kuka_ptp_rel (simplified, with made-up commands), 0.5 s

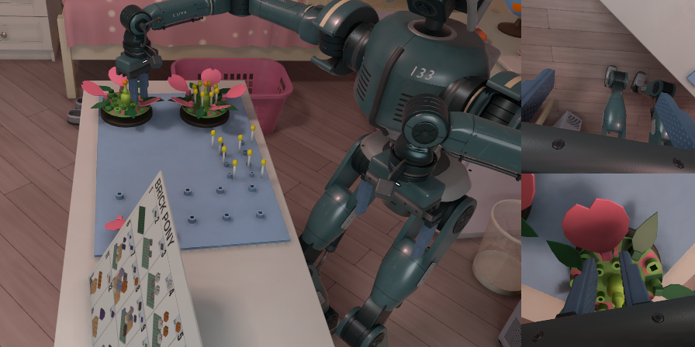R joints 79 83 -84 79 -90 85 -111, 404 -572 88, 0 1 -100, 96 29 0, 25. L joints 120 56 -101 109 -70 98 -127, 409 252 257, 0 0 -100, 0 -100 0, 110. Torso joints 357. Base. Camera 1037 584 858, -55 -57 -61, -77 63 10

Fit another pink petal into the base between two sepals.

R: PTP_REL {A1 2.83, A2 -5.51, A3 4.55, A4 6.03, A5 -0.64, A6 7.04, A7 52.29}
R: GRIP(42.8)
